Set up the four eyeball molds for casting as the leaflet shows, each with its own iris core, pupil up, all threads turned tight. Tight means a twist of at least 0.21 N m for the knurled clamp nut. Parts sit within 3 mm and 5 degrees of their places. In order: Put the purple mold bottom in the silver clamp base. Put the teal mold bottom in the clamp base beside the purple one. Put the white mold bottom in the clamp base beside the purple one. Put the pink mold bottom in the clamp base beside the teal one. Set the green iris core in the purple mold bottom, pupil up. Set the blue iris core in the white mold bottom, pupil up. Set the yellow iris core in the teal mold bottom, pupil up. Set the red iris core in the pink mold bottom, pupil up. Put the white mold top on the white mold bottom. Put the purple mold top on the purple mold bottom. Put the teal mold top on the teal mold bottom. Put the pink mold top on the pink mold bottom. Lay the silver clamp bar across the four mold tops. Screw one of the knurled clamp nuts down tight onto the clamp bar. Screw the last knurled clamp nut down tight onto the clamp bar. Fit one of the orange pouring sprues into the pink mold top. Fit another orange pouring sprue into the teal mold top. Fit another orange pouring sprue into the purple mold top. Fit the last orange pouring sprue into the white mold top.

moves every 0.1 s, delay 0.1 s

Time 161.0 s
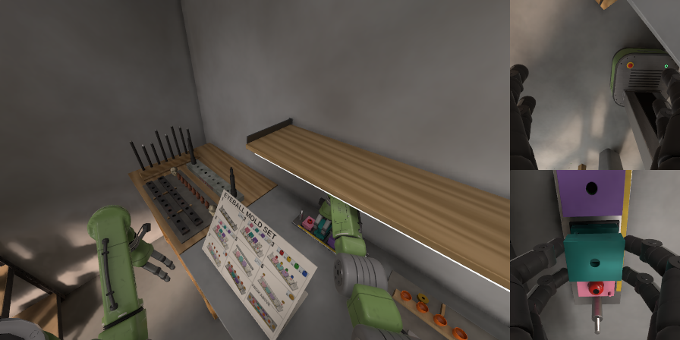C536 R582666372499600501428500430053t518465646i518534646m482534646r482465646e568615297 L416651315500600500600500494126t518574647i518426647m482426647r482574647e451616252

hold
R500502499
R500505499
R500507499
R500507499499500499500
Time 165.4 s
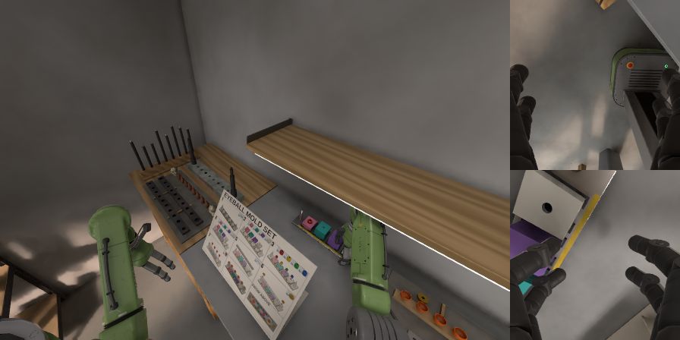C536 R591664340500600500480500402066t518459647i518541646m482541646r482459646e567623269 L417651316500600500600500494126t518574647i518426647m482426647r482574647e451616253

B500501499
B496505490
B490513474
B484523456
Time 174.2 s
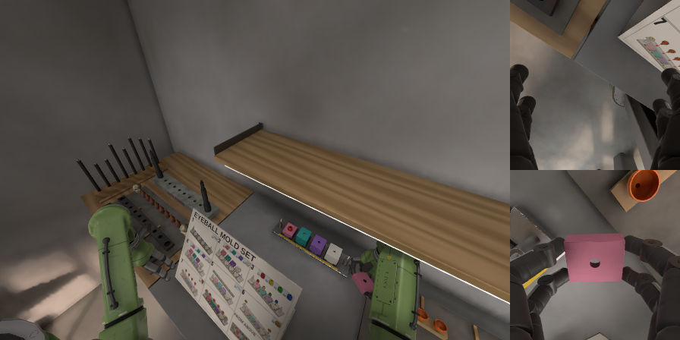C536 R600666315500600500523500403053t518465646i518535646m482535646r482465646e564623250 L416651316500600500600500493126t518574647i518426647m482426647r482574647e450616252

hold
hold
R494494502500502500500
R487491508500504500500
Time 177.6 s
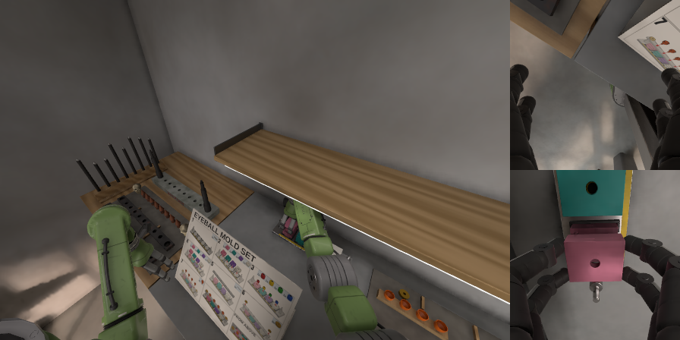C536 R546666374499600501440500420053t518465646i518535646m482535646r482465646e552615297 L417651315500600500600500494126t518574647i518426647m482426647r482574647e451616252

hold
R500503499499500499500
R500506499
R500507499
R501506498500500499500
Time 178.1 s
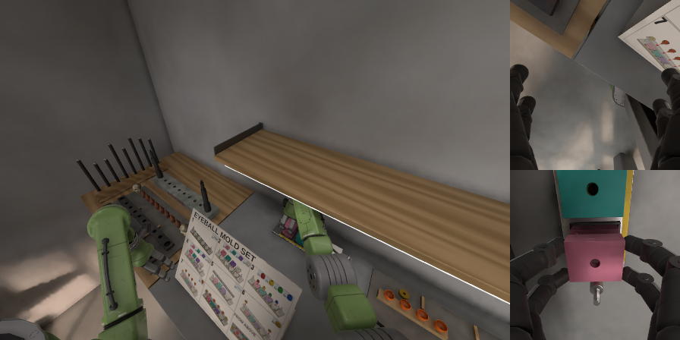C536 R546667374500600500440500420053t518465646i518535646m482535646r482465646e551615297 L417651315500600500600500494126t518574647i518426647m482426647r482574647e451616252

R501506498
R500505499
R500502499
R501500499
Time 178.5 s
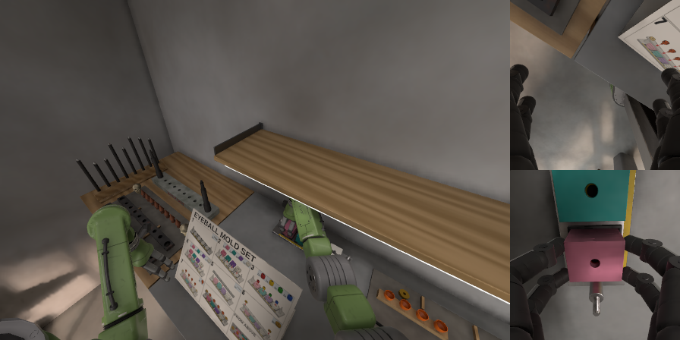C536 R546670374501600500440501420053t518465646i518535646m482535646r482465646e551616297 L417651315500600500600500494126t518574647i518426647m482426647r482574647e451616252

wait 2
Rt500506499i500491499m500491499r500509499
Rt500502500i500497500m500497500r500503500
Rt500499500i500501500m500501500r500499500
Rt500499500i500501500m500501500r500499500
Rt500498500i500502500m500502500r500498500
Rt500498500i500502500m500502500r500498500
Rt500497500i500503500m500503500r500497500
Rm500502500
hold
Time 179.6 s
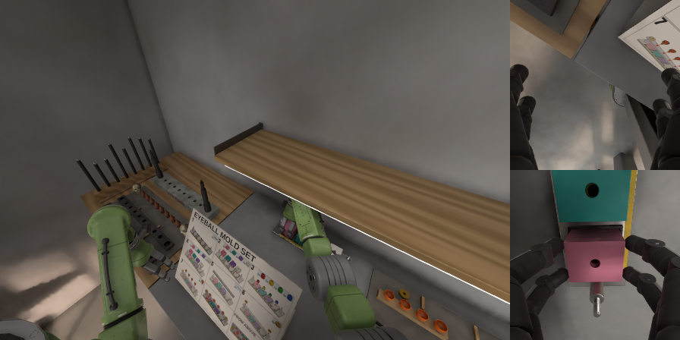C536 R546670374501600500440501420062t518461647i518539647m482539646r482461647e551616297 L417651315500600500600500494126t518574647i518426647m482426647r482574647e451616252

hold
R500497499
R501489498
R505481495
R519482486
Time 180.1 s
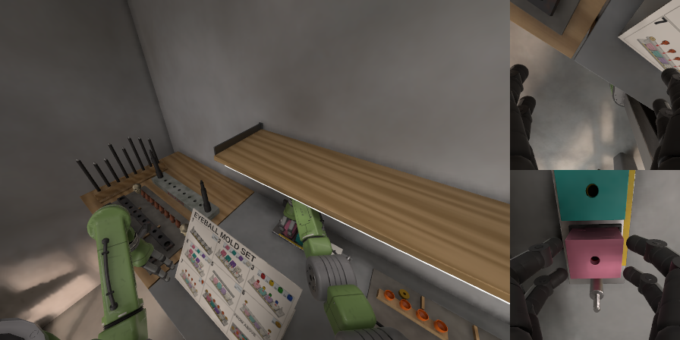C536 R546668373501600500440501420063t518461647i518539647m482539646r482461647e551616297 L417651315500600500600500494126t518574647i518426647m482426647r482574647e451616252

R534488476t500503500i500497500m500497500r500503500
R544495469t500509500i500492500m500492500r500508500
R546498467t500502500i500497500m500497500r500503500
R546500465t500510498i500485497m500485497r500515497
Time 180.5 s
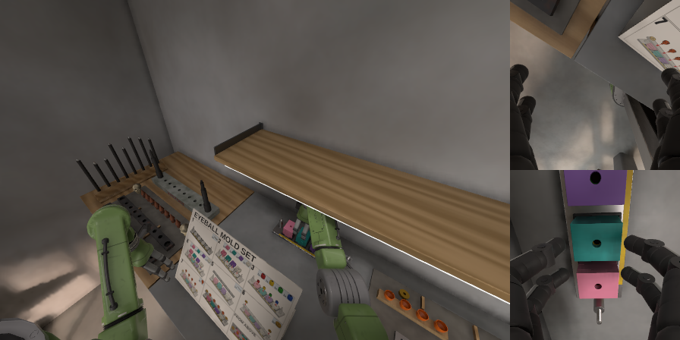C536 R560663364501600501440501420053t518466647i518535647m482535647r482465647e556619290 L417651315500600500600500494126t518574647i518426647m482426647r482574647e451616252

R546500464t500504500i500496500m500497500r500504500
R545500463t500505500i500495500m500496500r500505500
R544500462t500504500i500495500m500495500r500505500
R542500461t500512497i500481495m500481495r500519495
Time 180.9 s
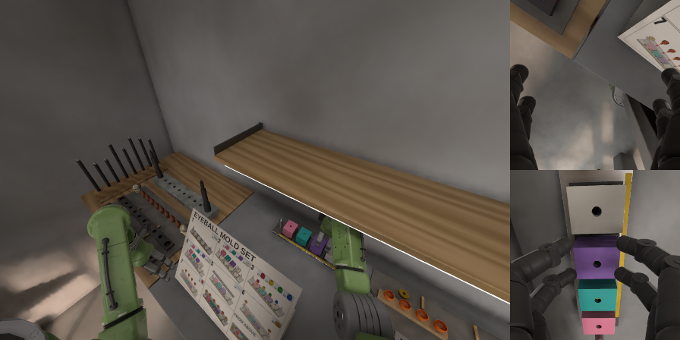C536 R579663350501600501440501420041t518471646i518528646m482529646r482472646e563623278 L417651316500600500600500494126t518574647i518426647m482426647r482574647e451616252

R542500460t500502500i500497500m500498500r500503500
R541501458t500497501i500506502m500505502r500494502
R540501457i500511503r500489503
R539501456m500506501
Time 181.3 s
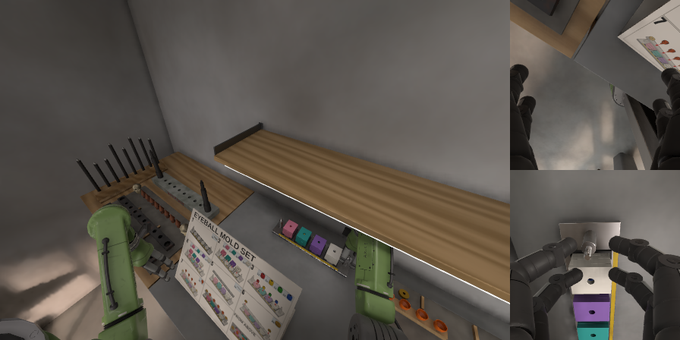C536 R598663331500600501440501420037t518473646i518526647m482526646r482474647e568625263 L416651316500600500600500494126t518574647i518426647m482426647r482574647e451616253

R538502456
R537502455
R536502454499501500500
R534502452
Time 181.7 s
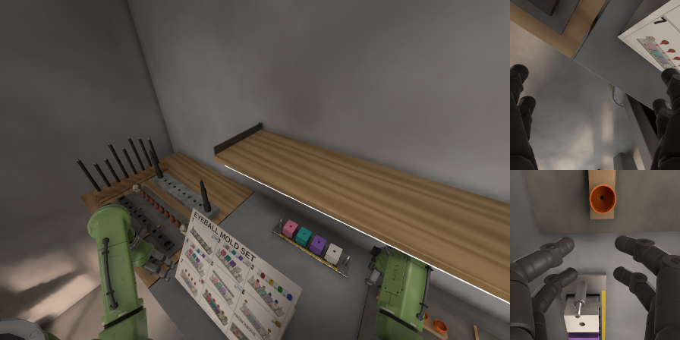C536 R611664316500600501440501420039t518472646i518528647m482528646r482472647e570625256 L416651316500600500600500494126t518574647i518426647m482426647r482574647e451616253

R533502452
R532501452
R531501450
R529501450
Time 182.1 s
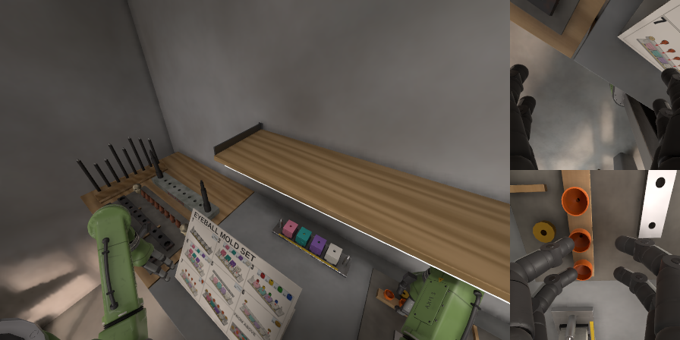C536 R627665294500600501440501420040t518472646i518528647m482528646r482472647e570624246 L416651316500600500600500494126t518574647i518426647m482426647r482574647e450616253

R528502450
R527502448
R526502448
R523501451
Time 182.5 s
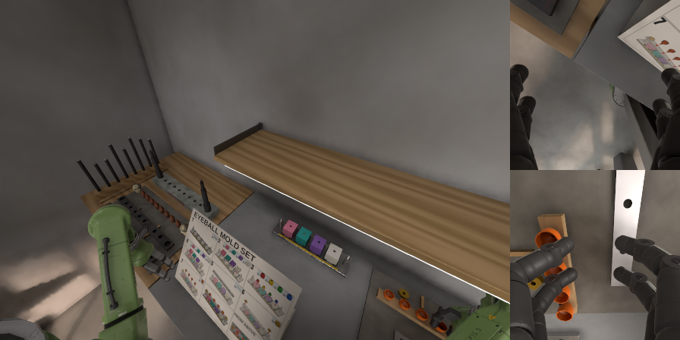C536 R637665276500600501440501420040t518472646i518528647m482528646r482472647e571624242 L416651316500600500600500494126t518574647i518426647m482426647r482574647e450616253

R520501456
R515500465
R510500476
R505500487
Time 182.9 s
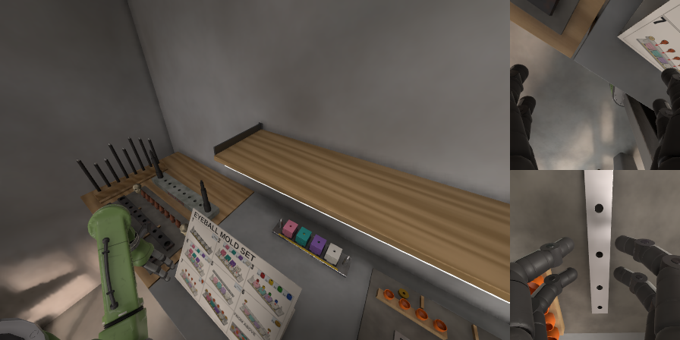C536 R645666260500600501440501420040t518472646i518528647m482528646r482472647e573623239 L416651316500600500600500494126t518574647i518426647m482426647r482574647e450616253

Re499493499 Le500501500
hold
hold
hold
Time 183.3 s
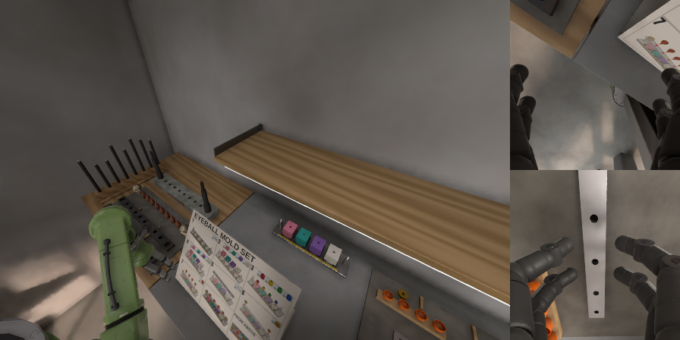C536 R646667258500600500440500420040t518472646i518528647m482528646r482472647e573622239 L416652316500600500600500494126t518574647i518426647m482426647r482574647e450617253

hold
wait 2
R499499500
hold
hold
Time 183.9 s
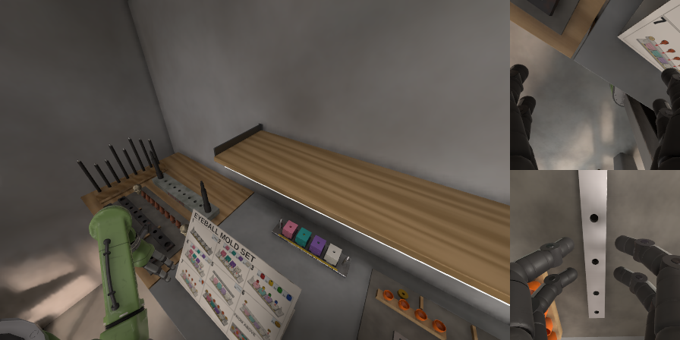C536 R645667258500600500440500420040t518472646i518528647m482528646r482472647e573622239 L416652316500600500600500494126t518574647i518426647m482426647r482574647e450617253

R499500499
hold
R499505499
R500513499
R500520499
R500524499e499517500
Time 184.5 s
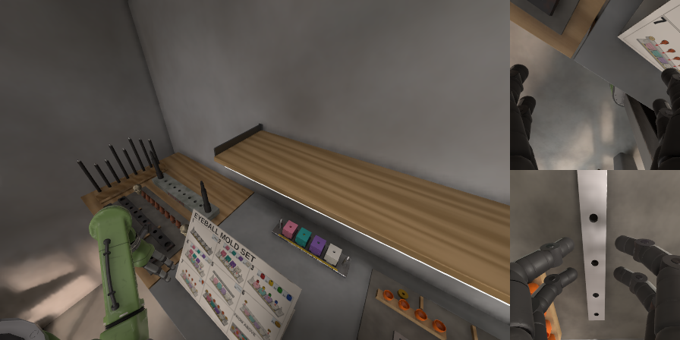C536 R645670258500600500440500420040t518472646i518528647m482528646r482472647e572623239 L417652316500600500600500494126t518574647i518426647m482426647r482574647e450617253

R500523499e498516500
R500520499
R500512499
hold
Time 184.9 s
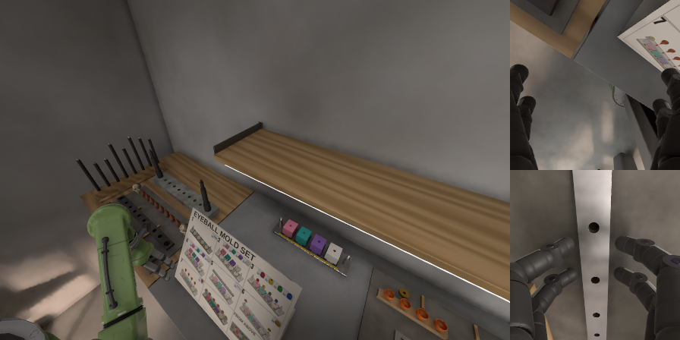C536 R645677258500600500440500420040t518472646i518528647m482528646r482472647e572627239 L416650316500600500600500494126t518574647i518426647m482426647r482574647e450615253

hold
hold
Rt500505500i500495500m500495500r500505500
hold
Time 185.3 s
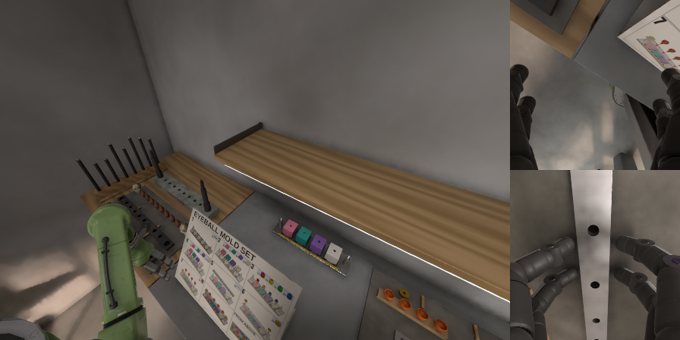C536 R646678258501600500440500420039t518472646i518528647m482528646r482472647e572628239 L417650316500600500600500494126t518574647i518426647m482426647r482574647e451616253

Rt500505500
Rt501500500i500494500m500496500r500505500
Rt500499500i500494500m500496500r500501500
hold
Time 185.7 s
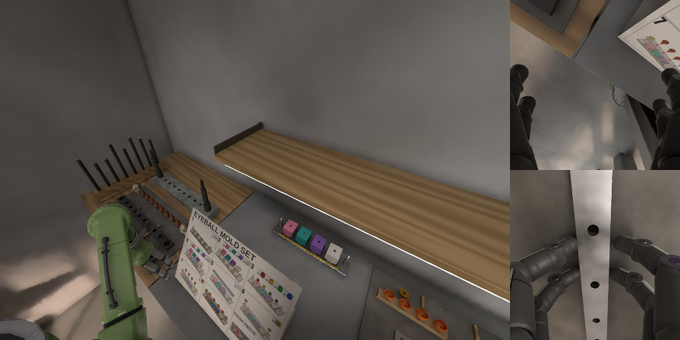C536 R646678258501600500440500420034t519476647i518526647m482523646r482476647e572628239 L417650316500600500600500494126t518574647i518426647m482426647r482574647e451616253

Rt500505499i500493498m500495499r500507498
Rt500515496i500480493m500482494r500521493
Rt500523491i500470486m500471486r500532486
Rt500523490i500470485m500468484r500533484
R499501499t500520492i500472488m500470486r500530487
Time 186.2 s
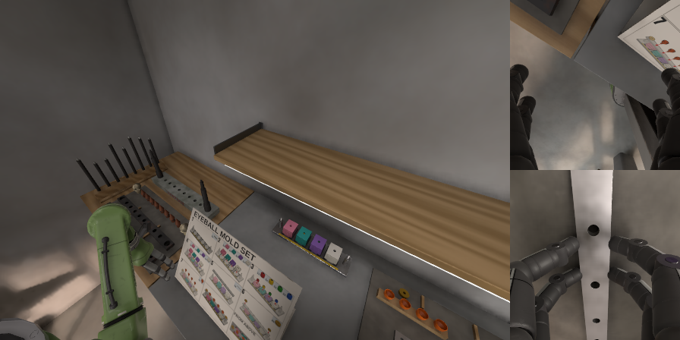C536 R645678258500600500440500420026t519478646i518521646m482521646r482478646e572628239 L416650316500600500600500494126t518574647i518426647m482426647r482574647e450616253

Rt500518492i500475489m500473488r500528488
Rt500517493i500476490m500474489r500527489
Rm500475489r500526489
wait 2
R499497499
R499489499
R500479499m500474488
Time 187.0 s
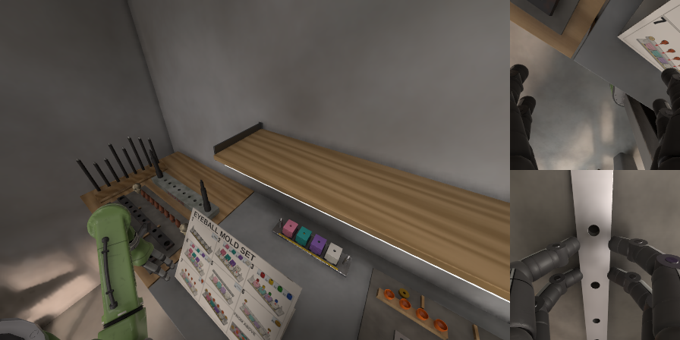C536 R645678258500600500440500420026t519479646i518521646m482520646r482479646e571628238 L416650316500600500600500494126t518574647i518426647m482426647r482574647e450616253

R500472500
R500472500
R499477500
R499485499
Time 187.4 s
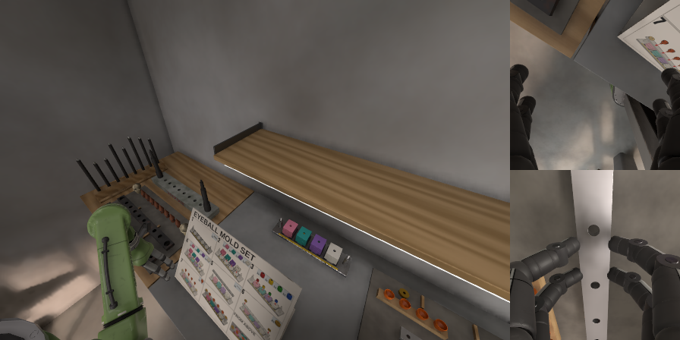C536 R645668258501600500440501420026t519479646i518521646m482520646r482479646e572624239 L416650316500600500600500494126t518574647i518426647m482426647r482574647e450616253

R500492499
hold
hold
hold
R494498508
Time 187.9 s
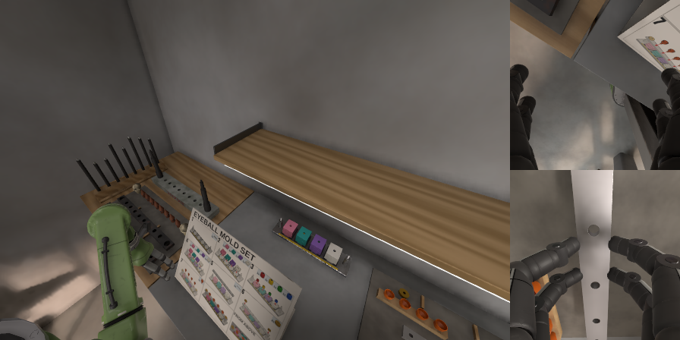C536 R645665258500600500440500420026t519479646i518521646m482520646r482479646e573622239 L416650316500600500600500494126t518574647i518426647m482426647r482574647e450616253

R489497517499500500500
R484497525
R481497531
R476496539
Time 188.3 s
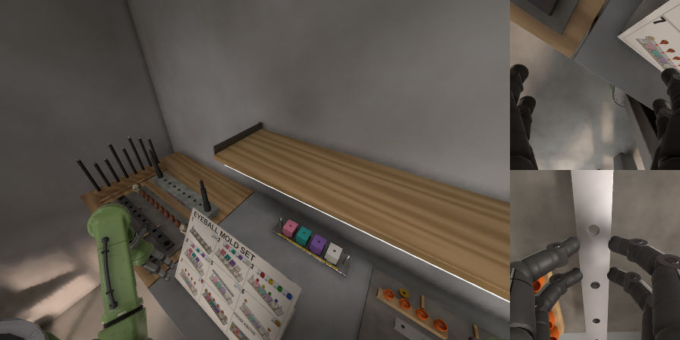C536 R642665264501600499440500420026t519479646i518521646m482520646r482479646e571622240 L416650316500600500600500494126t518574647i518426647m482426647r482574647e450616253

R471495545499500500500
R468496547
R467497548
R467497547502500500500
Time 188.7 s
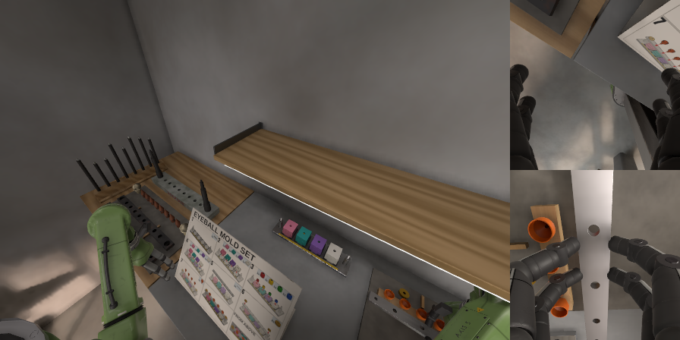C536 R630664282501600497440498420026t519479646i518521646m482520646r482479646e568622243 L416650316500600500600500494126t518574647i518426647m482426647r482574647e450616253

R466498546503500499500
R465498545504500498500
R464498545505500497500
R463498543506499496500
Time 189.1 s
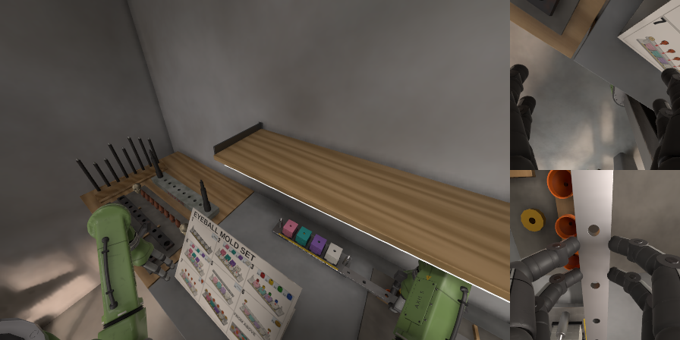C536 R614663304504600500440502420026t519479646i518521646m482520646r482479646e566626247 L416650316500600500600500494126t518574647i518426647m482426647r482574647e450616253

R461497542507499496500
R459497541507500496500
R458496540507500496500
R458496539508499496500
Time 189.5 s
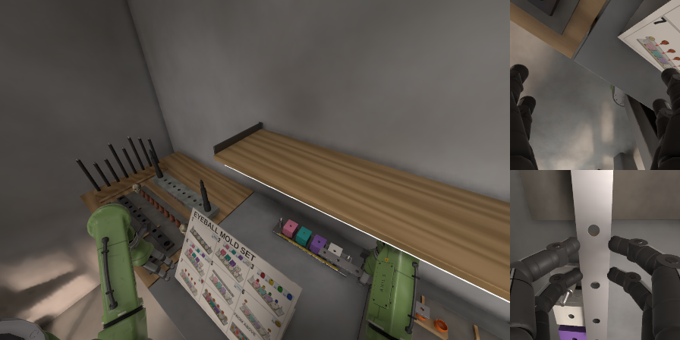C536 R600663320509599507440511420026t519479646i518521646m482520646r482479646e563629250 L416650316500600500600500494126t518574647i518426647m482426647r482574647e451616253

R458495539508499496500
R459495539507500496500
R460494539507500496500
R464495536507499497500
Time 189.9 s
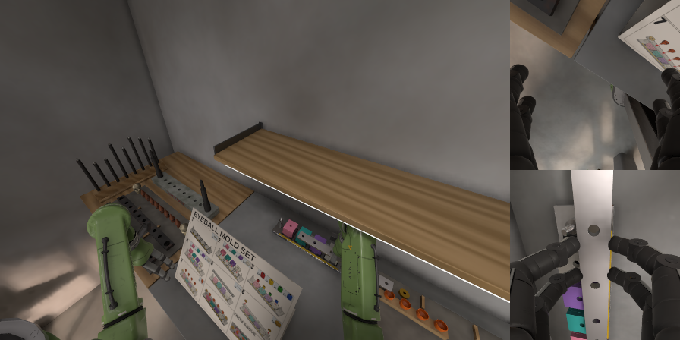C536 R581662338516597517442524422026t519479646i518521646m482520646r482479646e559632259 L417650316500600500600500494126t518574647i518426647m482426647r482574647e451616253

R470495533506499498500
R476495529505499499500
R481496525504500499500
R486497521503500499500
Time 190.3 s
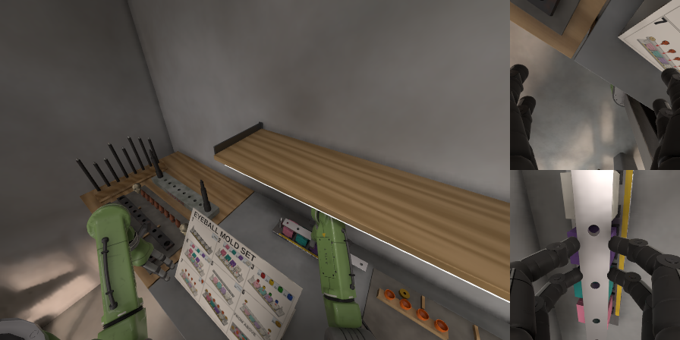C536 R569661351519595524444530423026t519479646i518521646m482520646r482479646e556632265 L417650316500600500600500494126t518574647i518426647m482426647r482574647e451616252

R490497517
R495497510
hold
hold
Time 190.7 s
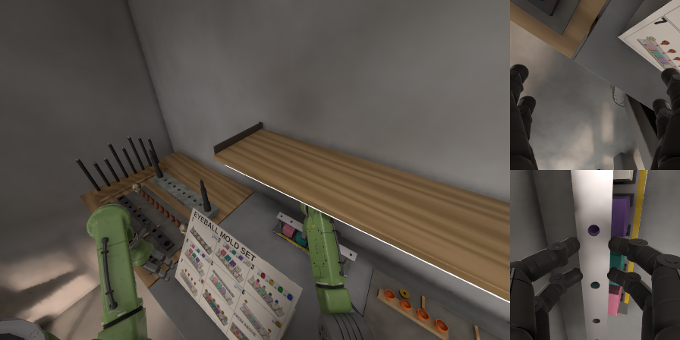C536 R564660358520595526444532424026t519479646i518521646m482520646r482479646e555630271 L417650316500600500600500494126t518574647i518426647m482426647r482574647e451616252

R501499498501500500500
hold
hold
R500499500499500501500
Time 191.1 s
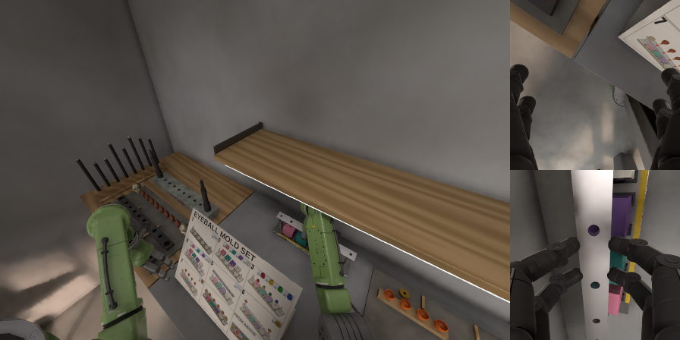C536 R564660358520594526444533424026t519479646i518521646m482520646r482479646e554630270 L417650316500600500600500494126t518574647i518426647m482426647r482574647e451616252

R501499500498500502500
R501499500497500502500
R501500499497500502500
R501500499497500502500
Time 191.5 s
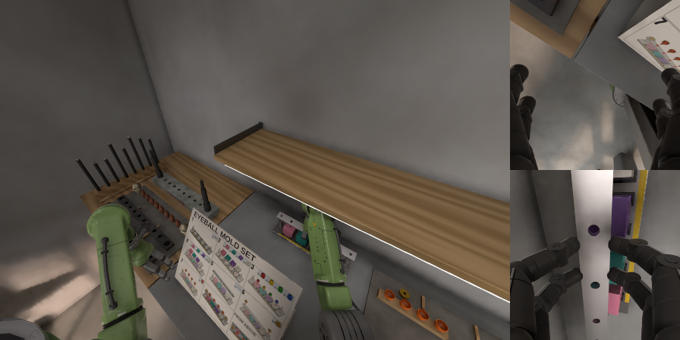C536 R565660358518596523443529423026t519479646i518521646m482520646r482479646e555629272 L417650316500600500600500494126t518574647i518426647m482426647r482574647e451616252

R501500499497499503500
R501500500496500503500
R501500500495500504500
R501500501495500504500
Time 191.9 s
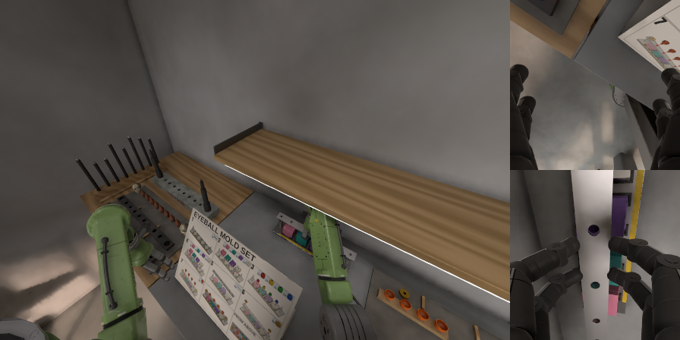C536 R565661358514597519442524422026t519479646i518521646m482520646r482479646e556628275 L417650316500600500600500494126t518574647i518426647m482426647r482574647e451616252

R501500500495500504500
R501500500495500504500
R501501500495500504500
R501500500495500504500
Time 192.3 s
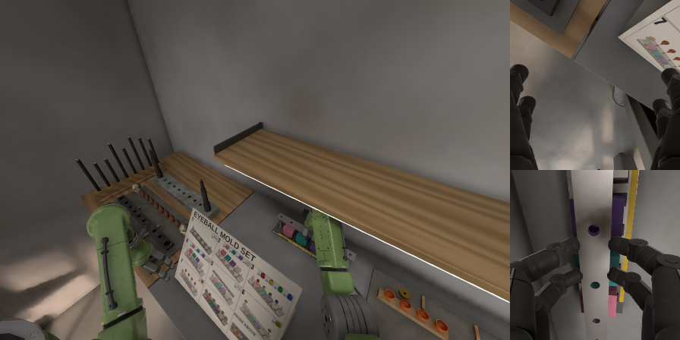C536 R565662359508599510441513420026t519479646i518521646m482520646r482479646e558624280 L417650316500600500600500494126t518574647i518426647m482426647r482574647e451616252

R501500500495500504500
R501501500495500504500
R501503500496500504500
R501506499497500502500
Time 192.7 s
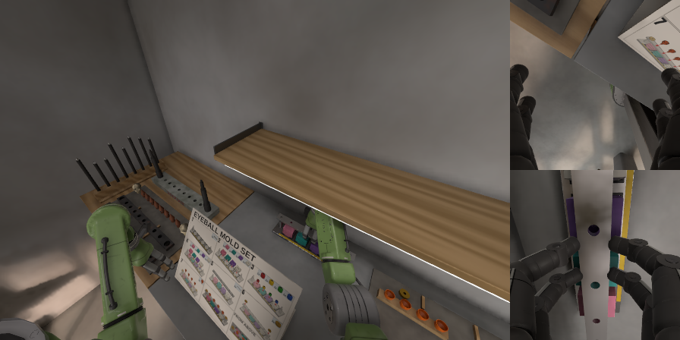C536 R565663359503600503441505419026t519479646i518521646m482520646r482479646e559621283 L417650316500600500600500494126t518574647i518426647m482426647r482574647e451616252

R500508499
R500506499
hold
hold
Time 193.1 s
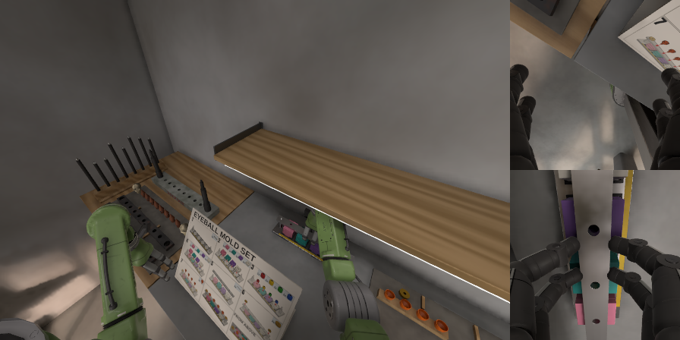C536 R565666359501600500441501419026t519479646i518521646m482520646r482479646e559622284 L417650315500600500600500494126t518574647i518426647m482426647r482574647e451615252

R500499499t500513495i500482493m500480492r500520493
Rt500505498i500494498m500493498r500507498
Rt500499500i500501500m500501500r500499500
Rt500499500i500501500m500501500r500499500
Rt500498500i500501500m500501500r500499500
Rt500498500i500502500m500502500r500498500
Rt500497500i500503500m500503500r500498500
Rt500499500r500498500
Ri500501500
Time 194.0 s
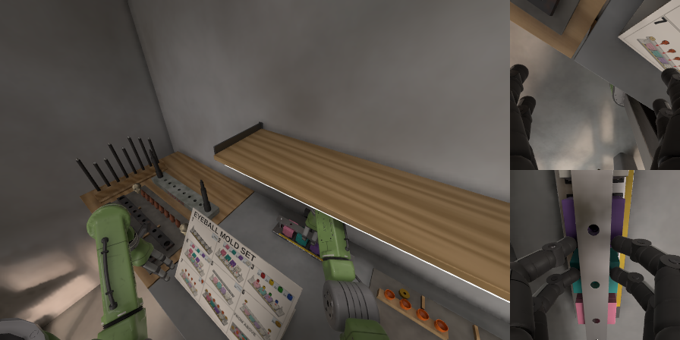C536 R565666359501600501441501419035t519474646i518525646m482525646r482474647e559622284 L417650316500600500600500494126t518574647i518426647m482426647r482574647e451616252

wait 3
R500498498
R499493494
R498489489t500499500i500501500m500501500
R497491482m500502500r500499500
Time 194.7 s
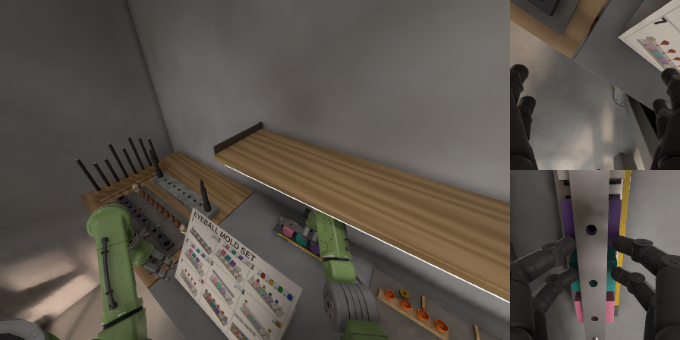C536 R565664358501600501441502419035t519474646i518525646m482525646r482474647e559622283 L417650315500600500600500494126t518574647i518426647m482426647r482574647e451616252

R498496477i500502500
R503499472t500499500
R511499469t500502500i500498500m500498500r500503500
R523500466499499500500t500504500i500496500m500496500r500505500
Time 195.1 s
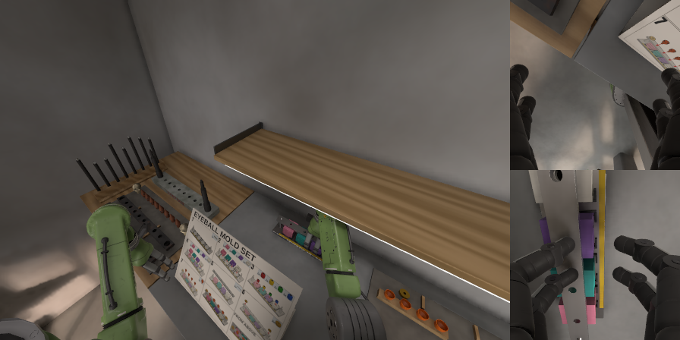C536 R566663347502600501441502419037t519473646i518527646m482527646r482473647e559624273 L417650316500600500600500494126t518574647i518426647m482426647r482574647e451615252

R534500463
R541500464499499501500t500504500i500496500m500496500r500505500
R545500465t500504500i500496500m500496500
R547500467499499500500
